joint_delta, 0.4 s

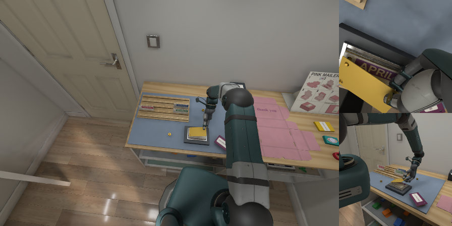R joints -20 71 68 82 20, 447 170 90, -96 -14 -24, 26 -19 -95, 0, tips 15 41 123, 21 52 125, 5 51 125. Torso joints 756. Base. Head 26 57. Camera 3 204 875, 48 24 -84, 44 -90 0

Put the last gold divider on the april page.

R499505499496501500t501515495i499490496m500493496 B500500500 E499500
